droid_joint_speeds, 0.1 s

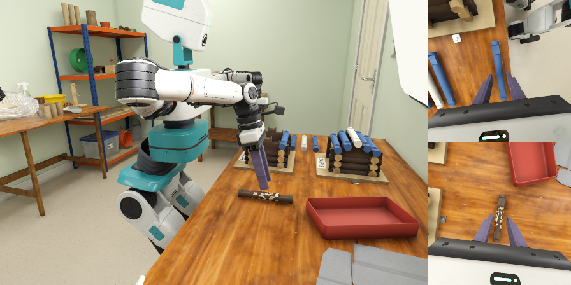R joints 126 64 -125 128 -92 72 -117, 418 -271 60, 26 0 -97, -3 -100 -1, 40. L joints 116 83 -109 137 97 -92 -38, 296 314 54, 0 0 -100, -100 3 0, 40. Torso joints 214. Base. Camera 489 -1011 404, -28 92 -29, 96 28 -2

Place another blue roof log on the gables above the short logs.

[0.00, 0.00, 0.00, 0.00, 0.00, 0.00, 0.00, 0.69, -0.22, 0.01, -0.13, 0.04, -0.28, 0.21, 0.02, 0.69, 0.000, 0.000, 0.000, 0.00]
